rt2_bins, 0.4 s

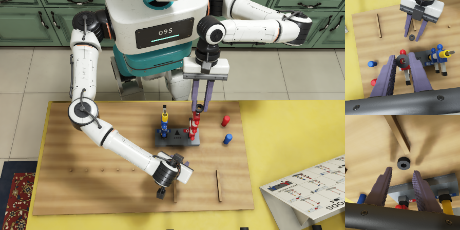R 505 -48 53, -30 36 -88, -76 -65 0, 42. L 415 31 302, 38 -14 -92, -34 -94 0, 27. Base. Camera 766 -221 1103, -39 18 -90, 32 95 5

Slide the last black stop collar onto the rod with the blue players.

0 129 128 125 128 129 128 171 128 128 120 128 128 128 255 128 128 128
